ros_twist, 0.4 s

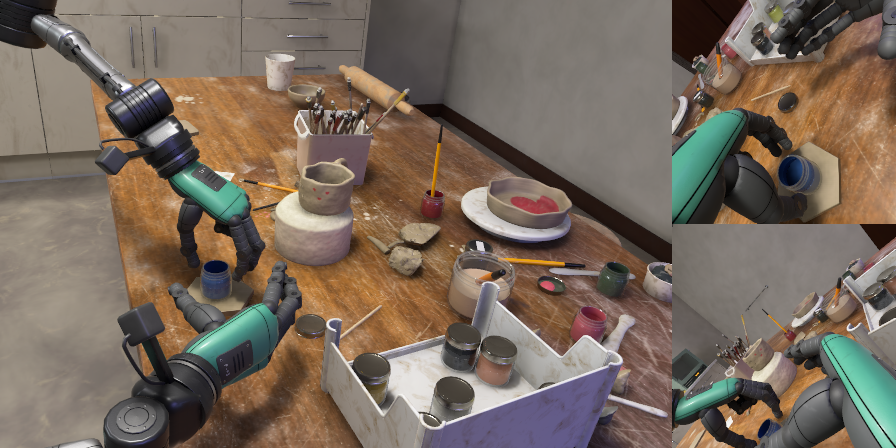R 511 -166 115, 10 99 -5, 99 -9 9, 96, tips 15 -12 123, 21 106 124, 4 107 125, -12 107 121, -28 103 103. L 523 -39 57, 0 -1 -100, -81 58 -1, 50, tips 15 -14 124, 24 -79 126, 7 -79 126, -10 -42 59, -22 -41 53. Camera 378 -706 506, 37 79 -49, 92 -38 9

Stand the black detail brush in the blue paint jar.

right_twist: {linear: {x: 0.000, y: 0.000, z: 0.000}, angular: {x: 0.00, y: 0.00, z: 0.00}}
right_gripper: {position: 0.096}
right_thumb: {thumb_x: 0.000, thumb_y: 0.000, thumb_z: 0.000}
right_index: {index_x: 0.000, index_y: 0.000, index_z: 0.000}
right_middle: {middle_x: 0.000, middle_y: 0.000, middle_z: 0.000}
right_ring: {ring_x: 0.000, ring_y: 0.000, ring_z: 0.000}
right_little: {little_x: 0.000, little_y: 0.000, little_z: 0.000}
left_twist: {linear: {x: 0.000, y: -0.002, z: 0.011}, angular: {x: 0.00, y: 0.00, z: 0.00}}
left_gripper: {position: 0.058}
left_thumb: {thumb_x: 0.000, thumb_y: 0.011, thumb_z: 0.000}
left_index: {index_x: 0.000, index_y: -0.010, index_z: 0.000}
left_middle: {middle_x: 0.000, middle_y: -0.009, middle_z: 0.000}
left_ring: {ring_x: 0.000, ring_y: 0.002, ring_z: 0.008}
left_little: {little_x: 0.002, little_y: 0.004, little_z: 0.009}
